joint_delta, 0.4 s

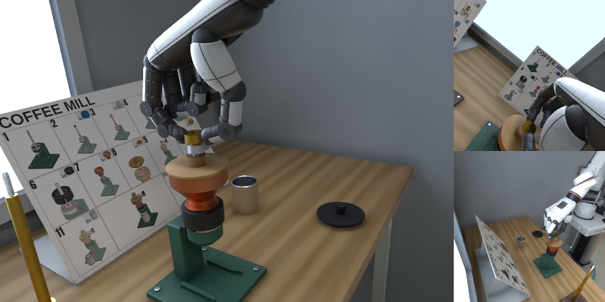R joints -30 3 118 -38 31 38, 565 256 1011, 1 0 -100, 99 14 1, 9, tips 20 44 155, 28 85 157, 9 63 99, -14 59 88, -31 58 79. Torso joints 507. Base. Camera 230 577 1168, 62 -70 -35, -77 -64 -8

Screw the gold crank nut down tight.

R499501499498501501506t504496499i498505499m500500499r500500500l500500500 B500500500
